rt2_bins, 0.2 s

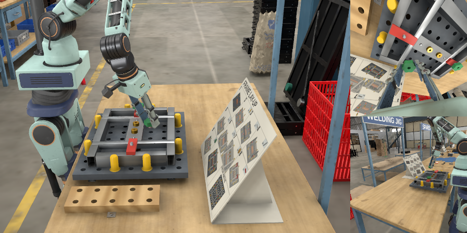R 380 -342 985, 27 26 -93, -70 71 -1, 41. Base. Camera 465 -1492 1523, 0 91 -42, 100 -1 -2

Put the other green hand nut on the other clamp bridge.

0 98 106 123 128 127 132 199 128 128 128
